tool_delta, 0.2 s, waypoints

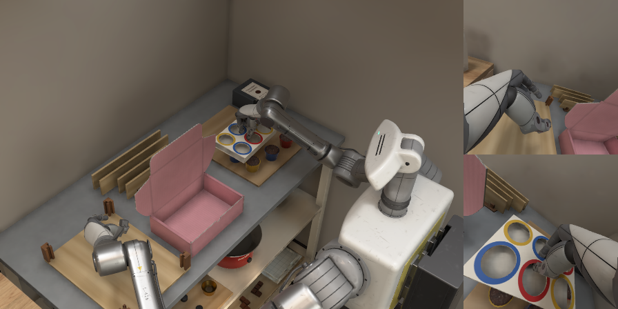R 97 1377 1633, 0 100 1, -78 -1 63, 0, tips 16 38 135, 18 58 136, 7 48 73, -11 45 64. L -290 1291 1125, 33 56 76, 91 1 -41, 34, tips 13 -16 134, 16 -85 136, 6 -47 80, -11 -44 72. Base. Camera 1501, 2 67 74, 100 -4 0

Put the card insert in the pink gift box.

R551420499501501501501t500508497i501492497m500500498r500500498 L500500500500500500501t500500500i500500500m500500499r500501500 B499500500
